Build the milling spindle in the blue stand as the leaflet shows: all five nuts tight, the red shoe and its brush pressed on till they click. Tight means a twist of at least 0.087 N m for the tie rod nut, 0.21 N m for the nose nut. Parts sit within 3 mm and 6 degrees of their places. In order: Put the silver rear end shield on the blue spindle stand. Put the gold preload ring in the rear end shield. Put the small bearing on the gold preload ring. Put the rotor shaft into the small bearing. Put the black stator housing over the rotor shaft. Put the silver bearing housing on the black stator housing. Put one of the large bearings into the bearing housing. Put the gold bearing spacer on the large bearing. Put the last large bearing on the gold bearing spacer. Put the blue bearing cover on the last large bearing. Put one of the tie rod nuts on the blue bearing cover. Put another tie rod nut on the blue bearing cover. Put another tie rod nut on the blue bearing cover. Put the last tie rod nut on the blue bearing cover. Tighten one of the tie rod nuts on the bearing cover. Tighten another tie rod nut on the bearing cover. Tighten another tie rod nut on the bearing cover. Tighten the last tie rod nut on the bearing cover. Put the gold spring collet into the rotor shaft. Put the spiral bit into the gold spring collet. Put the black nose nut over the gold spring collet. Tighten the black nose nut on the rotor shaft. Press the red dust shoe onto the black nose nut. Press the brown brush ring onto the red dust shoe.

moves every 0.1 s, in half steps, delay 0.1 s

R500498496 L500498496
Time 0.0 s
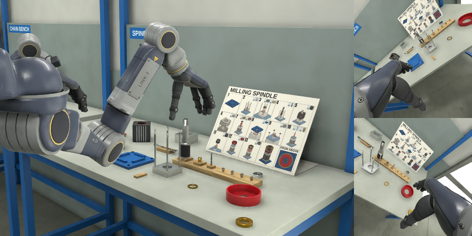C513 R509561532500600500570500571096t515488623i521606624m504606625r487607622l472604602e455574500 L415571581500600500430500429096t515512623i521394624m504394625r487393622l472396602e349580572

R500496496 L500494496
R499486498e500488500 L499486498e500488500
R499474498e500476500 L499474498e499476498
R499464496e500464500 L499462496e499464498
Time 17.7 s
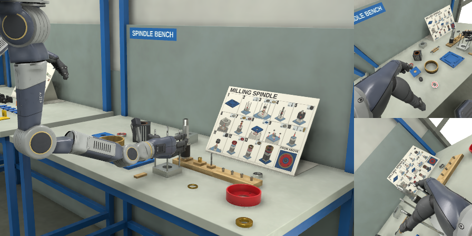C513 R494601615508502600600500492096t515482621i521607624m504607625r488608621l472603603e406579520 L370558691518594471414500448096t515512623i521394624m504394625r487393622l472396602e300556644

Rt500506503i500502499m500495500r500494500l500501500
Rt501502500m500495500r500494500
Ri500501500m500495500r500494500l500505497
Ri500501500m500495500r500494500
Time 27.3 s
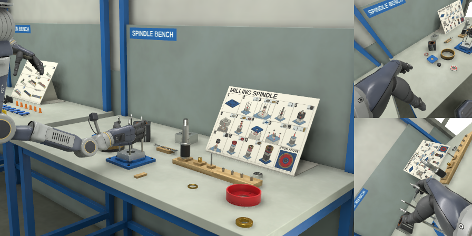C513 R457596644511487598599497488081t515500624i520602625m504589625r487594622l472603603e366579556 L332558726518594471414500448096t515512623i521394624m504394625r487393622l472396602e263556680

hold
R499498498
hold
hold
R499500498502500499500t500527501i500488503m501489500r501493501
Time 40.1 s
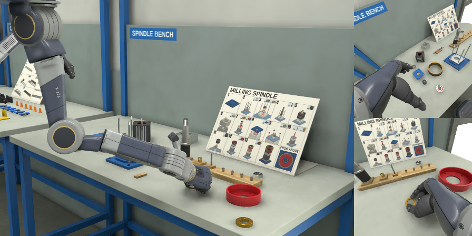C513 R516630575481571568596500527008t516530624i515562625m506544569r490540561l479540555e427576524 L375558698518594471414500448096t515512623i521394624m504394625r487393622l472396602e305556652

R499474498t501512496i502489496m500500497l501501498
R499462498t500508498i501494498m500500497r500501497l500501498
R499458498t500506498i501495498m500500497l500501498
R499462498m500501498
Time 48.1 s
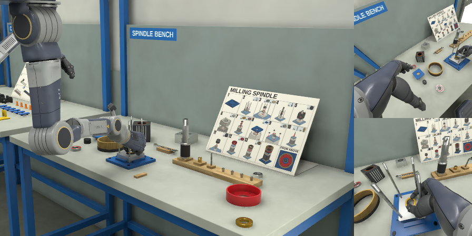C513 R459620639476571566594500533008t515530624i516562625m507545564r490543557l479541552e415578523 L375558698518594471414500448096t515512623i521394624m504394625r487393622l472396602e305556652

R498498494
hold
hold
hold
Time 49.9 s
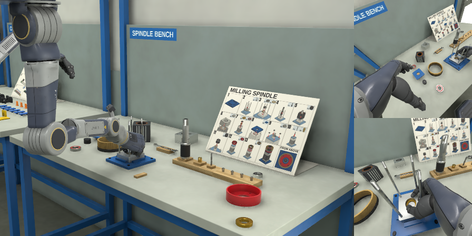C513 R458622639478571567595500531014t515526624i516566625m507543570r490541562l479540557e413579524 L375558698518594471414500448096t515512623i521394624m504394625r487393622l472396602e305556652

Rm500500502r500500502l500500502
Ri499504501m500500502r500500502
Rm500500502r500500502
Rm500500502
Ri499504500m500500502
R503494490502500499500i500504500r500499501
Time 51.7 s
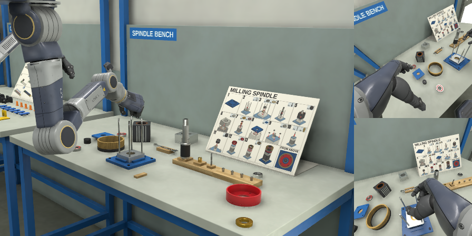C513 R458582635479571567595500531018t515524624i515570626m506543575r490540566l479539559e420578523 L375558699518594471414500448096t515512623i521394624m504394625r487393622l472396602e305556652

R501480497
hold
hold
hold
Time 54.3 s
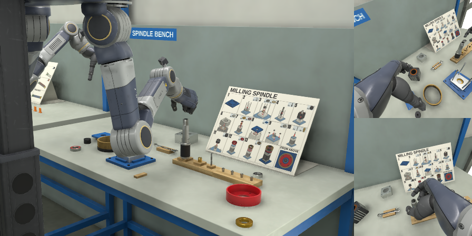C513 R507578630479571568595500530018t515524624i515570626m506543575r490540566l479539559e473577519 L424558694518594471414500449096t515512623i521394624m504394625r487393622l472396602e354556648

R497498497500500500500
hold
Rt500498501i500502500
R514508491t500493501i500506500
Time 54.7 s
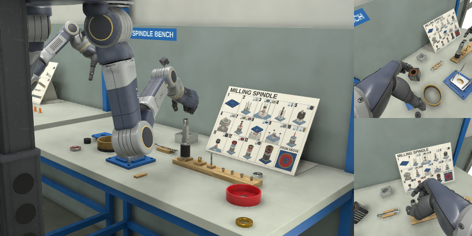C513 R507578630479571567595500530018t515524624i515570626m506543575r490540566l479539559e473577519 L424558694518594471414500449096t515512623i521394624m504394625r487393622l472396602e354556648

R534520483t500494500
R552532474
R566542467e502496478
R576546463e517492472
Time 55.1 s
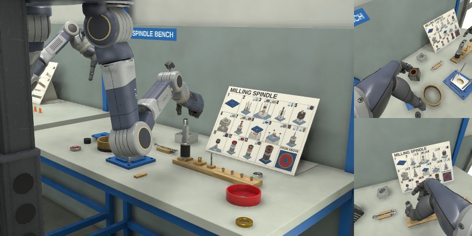C513 R515583627479571567595500530027t515518624i515576626m506543575r490540566l479539559e472577515 L424558694518594471414500449096t515512623i521394624m504394625r487393622l472396602e354556648

R580548462500502500500e529488470
R580550464e538484471
R580550464e544480471
R580550462e549476471
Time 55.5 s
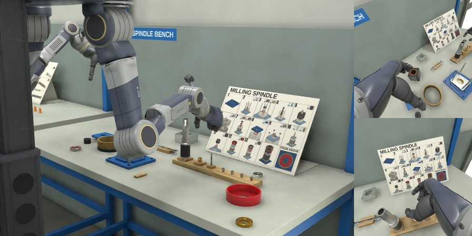C513 R532594619479571567596500529027t515517624i515576626m506543575r490540566l479539559e480573509 L424558694518594471414500449096t515512623i521394624m504394625r487393622l472396602e354556648

R578550462500502500500e552472474
R578548464e556468479
R578548464e562462483
R577550465e564458489
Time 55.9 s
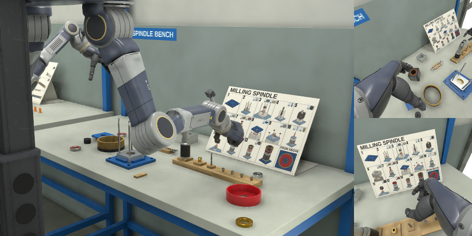C513 R548604612479571568596500529027t515517624i515576626m506543575r490540566l479539559e489568505 L424558694518594471414500449096t515512623i521394624m504394625r487393622l472396602e354556648

R578550462502502499500e563458498
R576546463e547470512
R573542466500504500500
R557534475
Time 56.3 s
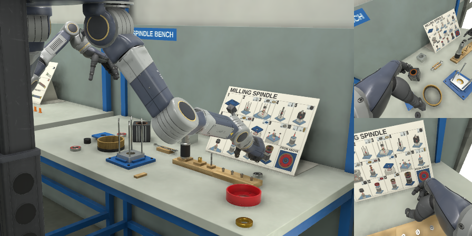C513 R567616604480570568596500528027t515517624i515576626m506543575r490540566l479539559e502560506 L424558694518594471414500449096t515512623i521394624m504394625r487393622l472396602e354556648

R538526482
R521514488
hold
R499500498
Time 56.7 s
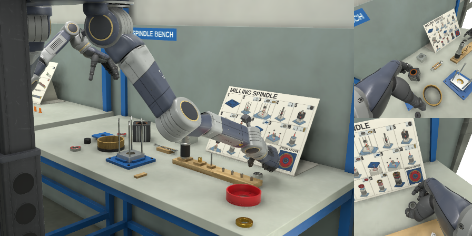C513 R575621600480570568596500527027t515517624i515576626m506543575r490540566l479539559e503561511 L424558694518594471414500449096t515512623i521394624m504394625r487393622l472396602e354556647

hold
hold
R498510501
R498528501
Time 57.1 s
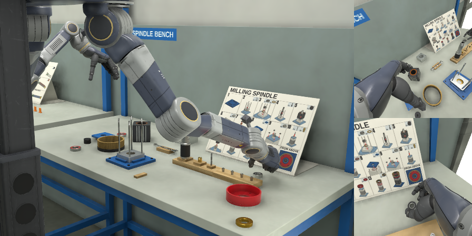C513 R575622601481571568596500527027t515517624i515576626m506543575r490540566l479539559e502562512 L424558694518594471414500449096t515512623i521394624m504394625r487393622l472396602e354556648

R498534501
R499528498
R497518499
R497506499499500498500
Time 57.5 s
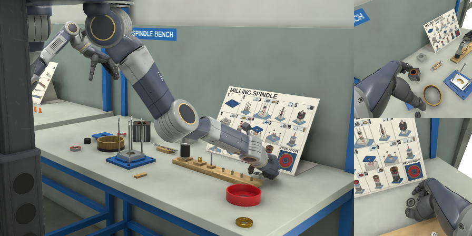C513 R575628601481571568596500527027t515517624i515576626m506543575r490540566l479539559e501564516 L424558694518594471414500449096t515512623i521394624m504394625r487393622l472396602e354556648

hold
Rt500502500i500497500
Rt500506500i500494500
R499498498
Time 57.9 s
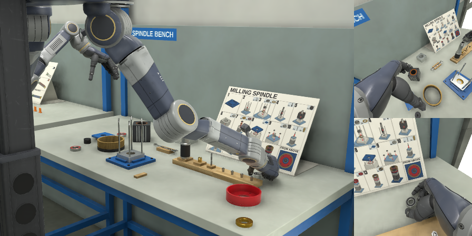C513 R575629601481571568596500527024t515519624i515574626m506543575r490540566l479539559e501564517 L424558694518594471414500449096t515512623i521394624m504394625r487393622l472396602e354556647

Ri500494500
Rt500504500i499494499
Ri499494499
Rt500504500i500494500
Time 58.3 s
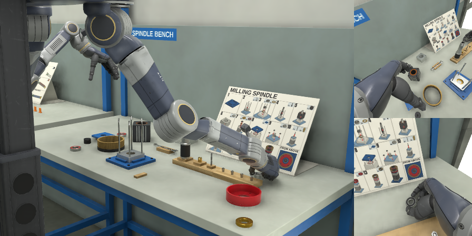C513 R575629601481571568596500527017t515524624i515568625m506543575r490540566l479539559e501564517 L424558694518594471414500449096t515512623i521394624m504394625r487393622l472396602e354556648

Rt500504500i500498500
Rt500501500
Rt501504499i501495498m500500498r500500499l500500499
Rt500506498i501493498m501500497r500500497l500500497
Rt500507498i501493498l501500497
Rt500505499m500500497r500500497
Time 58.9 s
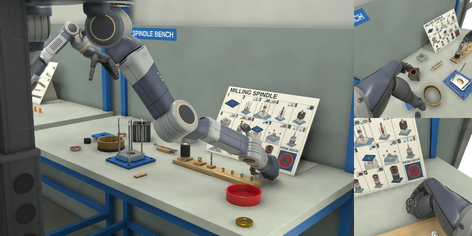C513 R575629601481571568596499527010t516528624i516563624m506543573r490540565l478539558e501564517 L424558694518594471414500449096t515512623i521394624m504394625r487393622l472396602e354556648

Rt500505499i501495499m500500497r500500497l501501498
Rt500506499i501493499m500500497l500500498
Rt500508498i501492498m500500497r500500497l500500498
Rm500500497r500500497l500500498
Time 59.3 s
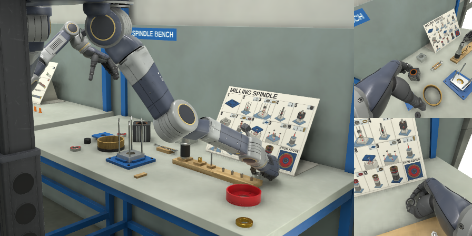C513 R575629601481571568596500527008t516530624i516562625m507543569r490540561l479540555e501564517 L424558694518594471414500449096t515512623i521394624m504394625r487393622l472396602e354556648

Ri501491497m500500497l500501498
R497486499t500510497i501489496m500500497r500501498l500501498
R497466499t500512497i501488496m500500497r500501498l500501498
R502444499t500509497i501491497e518478463
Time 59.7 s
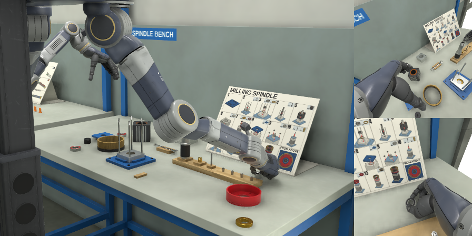C513 R575626601481571568596500527008t516529624i515562625m507543565r490541558l478541552e501563514 L424558694518594471414500449096t515512623i521394624m504394625r487393622l472396602e354556648

R499432498t500505499i501496499m500501498r500501499l500501499e524468457
R497436497r499502499e522470462
R497448497t501507498i501494498m500501499e515476473
R497468499t501508498i501492498e510486488
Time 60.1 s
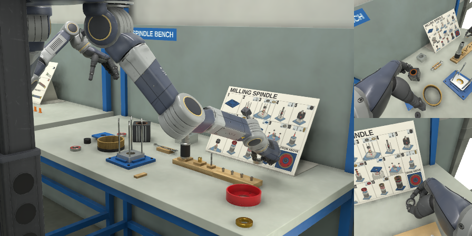C513 R575614601481571568596499527009t515530624i516562625m507544563r490542556l478542551e505558507 L424558693518594471414500449096t515512623i521394624m504394625r487393622l472396602e354556647

Rt500505499i500495499r500501499e506494498
Rt500504499i500496499r500501500
Rm500500501
Rr500500501
Rl501499501
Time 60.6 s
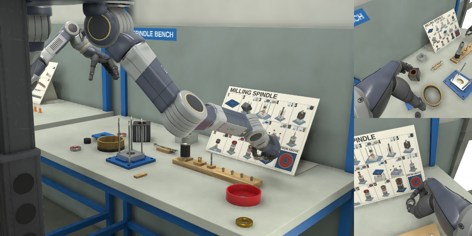C513 R575612601481571568596500527009t515530624i515562625m507544563r490543557l478542551e506556505 L424558694518594471414500449096t515512623i521394624m504394625r487393622l472396602e354556648

R497496499
R498496501
hold
hold
hold
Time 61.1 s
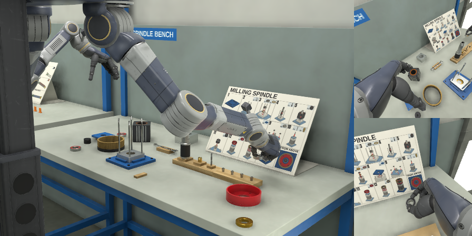C513 R575611601481571568596500527009t515530624i515562625m507545563r490543557l479541552e506556505 L424558694518594471414500449096t515512623i521394624m504394625r487393622l472396602e354556647

B496503500
B487511500
R495494498 B475521501
B465530502
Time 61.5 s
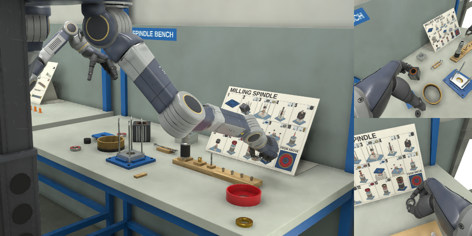C513 R570612600480571568596500527009t515530624i515562625m507545563r490543557l479541552e499556504 L419558693517594471414500449096t515512623i521394624m504394625r487393622l472396602e347556647

B459535502
B457536502
B459534502
B465529501
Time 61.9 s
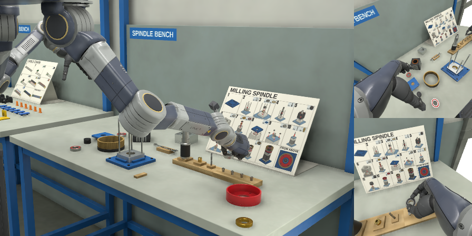C513 R546610599481571568596499528009t515530624i515562625m507545563r490543557l479541552e481556502 L393558691518594471415501448096t515512623i521394624m504394625r487393622l472396602e328556644

B475521501
B487511501
hold
hold
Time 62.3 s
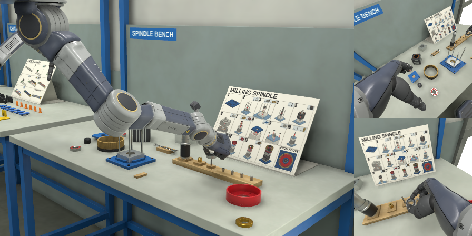C513 R534610599481571568596499528009t515530624i515562625m507545563r490543557l479541552e467556502 L382558690518594471415501448096t515512623i521394624m504394625r487393622l472396602e313556643

hold
hold
hold
hold
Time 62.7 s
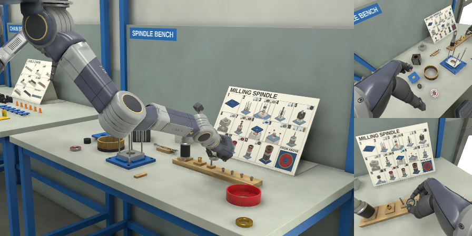C513 R535611599480571568596500528009t515530624i515562625m507545563r490543557l479541552e467556502 L383558690518594471415500448096t515512623i521394624m504394625r487393622l472396602e313556643

hold
hold
hold
hold
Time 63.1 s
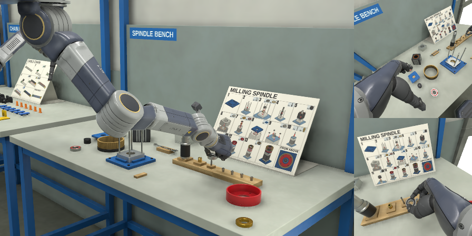C513 R535611599480571568596500528009t515530624i515562625m507545563r490543557l479541552e467556502 L383558690518594471415500448096t515512623i521394624m504394625r487393622l472396602e313556643

R475488507
R451476518
R432468530500498500500
R418462537m500500501
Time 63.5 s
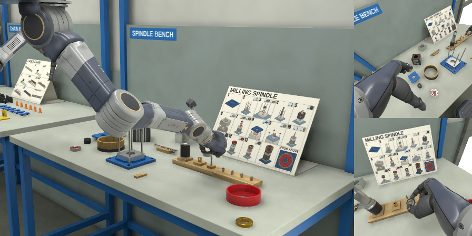C513 R526607603480571567596499529009t515530624i515562625m507545563r490543557l479541552e466555498 L383558690518594471415500448096t515512623i521394624m504394625r487393622l472396602e313556643

R409460543501498502500
R411458542501498502500t501506498i501494498l500501499
R413458541500498500500t501508498i501492498m500501499r500500499
R413458541t501509498i501491497
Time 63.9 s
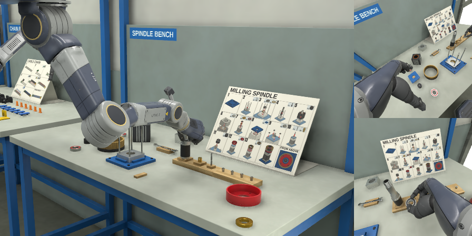C513 R509599611479571567595500530009t515530624i515562625m507544564r490543557l478541552e458562499 L383558690518594471415500448096t515512623i521394624m504394625r487393622l472396602e313556643

R412460539500496500500t501508498i501492497e460530525
R412460539t501506499i501494498e469524526
R412460539t501504499i501497499e471524532
R410458540500498500500e473522536
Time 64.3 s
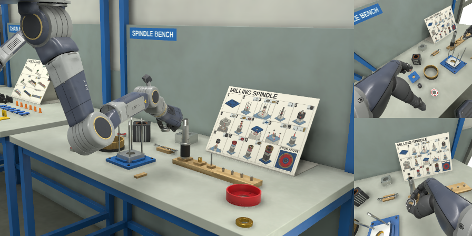C513 R488590621478571567595500531009t515530624i516562625m507545563r490543556l478542551e446571506 L383558690518594471415500448096t515512623i521394624m504394625r487393622l472396602e313556643

R410458540m500499501e480516537
R413460541500496500500r500500501l500500501
R413460541t500505499i500495499
R416466538t500504499
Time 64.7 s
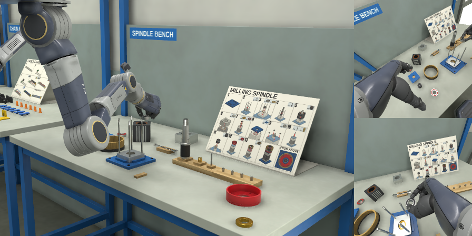C513 R469581631477571566594500533009t515530624i516562625m507544564r490543557l478542552e443574515 L383558690518594471415500448096t515512623i521394624m504394625r487393622l472396602e313556643

R433494527503498501500i500496499e495504526
R457528516
R481550507
R496558500
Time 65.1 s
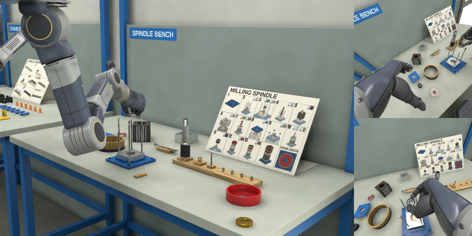C513 R458585636476571567594500534008t515530624i515562625m507544564r490543557l478542552e438576518 L383558690518594471415500448096t515512623i521394624m504394625r487393622l472396602e313556643

R500560496e466508489
R499560496
R499560496
R500560496
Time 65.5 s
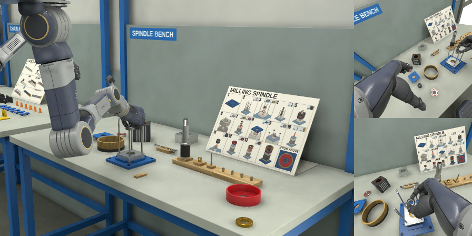C513 R458597636476570567594500534008t515530624i515562625m507544564r490543557l478542552e432577516 L383558690518594471415500448096t515512623i521394624m504394625r487393622l472396602e313556643

R500560496
R499560496e489502500
R499558498
R503554501
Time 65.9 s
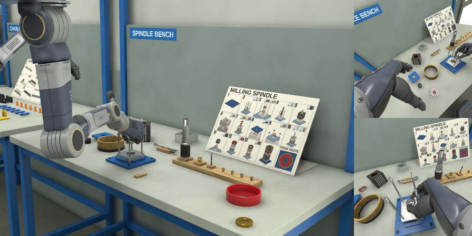C513 R458610636476570567594500534008t515530624i515562625m507544564r490543557l478542552e427578516 L383558690518594471415500448096t515512623i521394624m504394625r487393622l472396602e313556643

R499544509
R497530516
R500512511t501505498i501495498
Rt501504499
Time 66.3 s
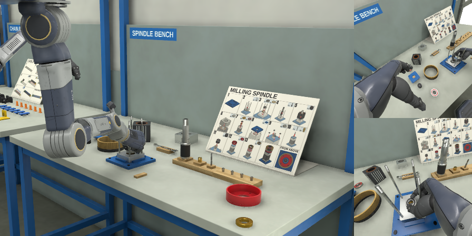C513 R458619639476570567594500534009t515530624i515562625m507544564r490543557l478542552e429578519 L383558690518594471415500448096t515512623i521394624m504394625r487393622l472396602e313556643

R500498496i501496499
Rt500504499
hold
hold
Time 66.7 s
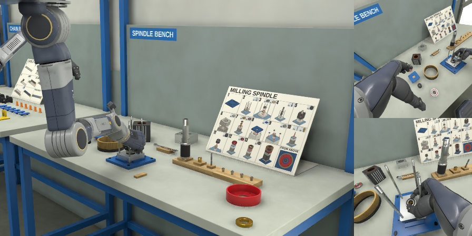C513 R458619639476570567594500534009t515530624i516562625m507544564r490543557l478542552e428578519 L383558690518594471415500448096t515512623i521394624m504394625r487393622l472396602e313556643

Rl501499500
R500500496
hold
hold
hold
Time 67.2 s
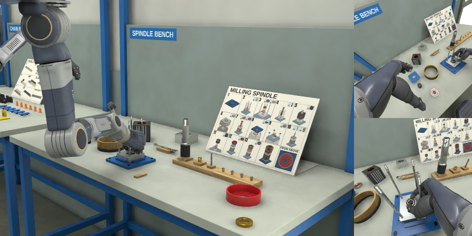C513 R458619639476570567594500534009t515530624i516562625m507544564r490543557l478541552e428578519 L383558690518594471415500448096t515512623i521394624m504394625r487393622l472396602e313556643

R499498496500504500500
R499500496500506500500
R499504496500506500500
R499508498
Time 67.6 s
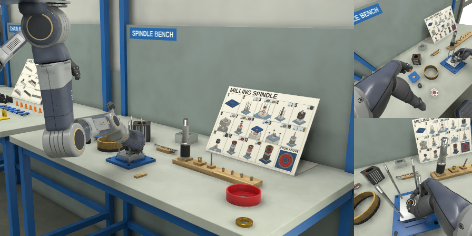C513 R458619639478571567595500531009t515530624i516562625m507544564r490543557l478541552e427579519 L383558690518594471415500448096t515512623i521394624m504394625r487393622l472396602e313556643

R501510497
R500510496
R500508496
hold
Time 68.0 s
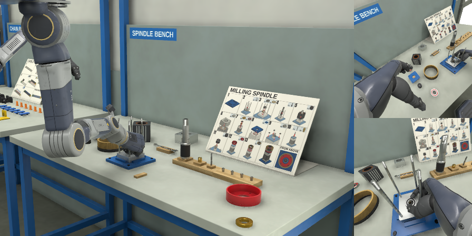C513 R458622639478571567595500530009t515530623i516562625m507544564r490543557l479541552e426579520 L383558690518594471415500448096t515512623i521394624m504394625r487393622l472396602e313556643

hold
hold
Rt501503499i500497499m500500501r500500501l500500501
Rt500499500i499501500m500498503r500498503l501499502
Rt500496501i499506501m499499507r500499503l501499505
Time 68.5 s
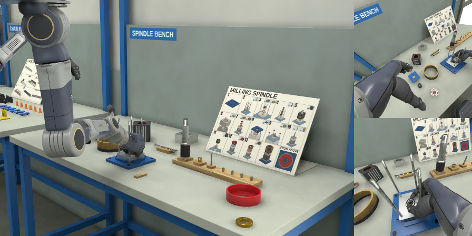C513 R458622639478571567595500530008t515530623i516562625m507544565r490542558l478541553e427579520 L383558690518594471415500448096t515512623i521394624m504394625r487393622l472396602e313556643

Rt500495501i499507501m499500505r500498506l500499504
Rt500495501m500500504r500499505
Rm500500502r500499505l500500502
Rm500500502r500500502l500500502
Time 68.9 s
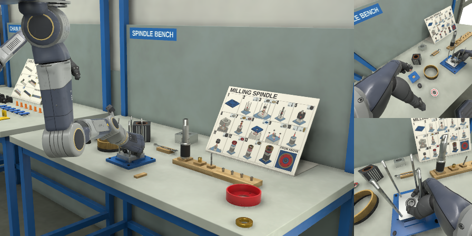C513 R458622639479571567595500530016t515524624i515568626m506543571r490540565l478540558e427579520 L383558690518594471415500448096t515512623i521394624m504394625r487393622l472396602e313556643

Rm500500503r500500501
Rl500500501
Ri500502500m500500503
Rm500501503
Rl501499501
Ri500502500
R501496491
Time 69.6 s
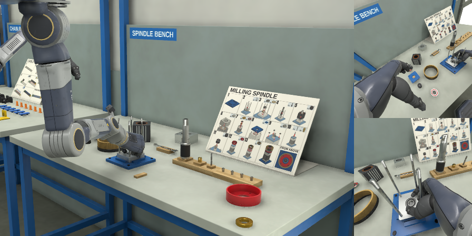C513 R458622639478571567595500530017t515524625i515568625m506544575r490540566l479539559e427579520 L383558690518594471415500448096t515512623i521394624m504394625r487393622l472396602e313556643

R501492480i500503500
R499476479m500500499
R499454485i499500500
R499438492i500499500
